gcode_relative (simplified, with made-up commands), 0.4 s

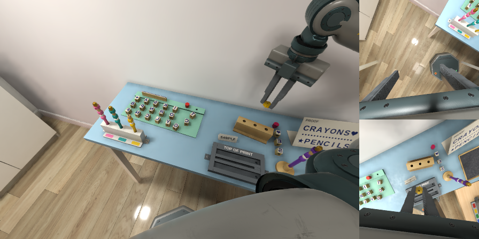R 351 -433 282, 0 0 -100, -94 -34 0, 21. L 424 456 390, 0 0 -100, 0 -100 0, 128. Base. Camera 123 -26 651, 57 -21 -80, -35 -94 0

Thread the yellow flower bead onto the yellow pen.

T1 G91 G1 X52.9 Y99.0 Z-0.1 A0.0 B0.4 C8.0 S15.4
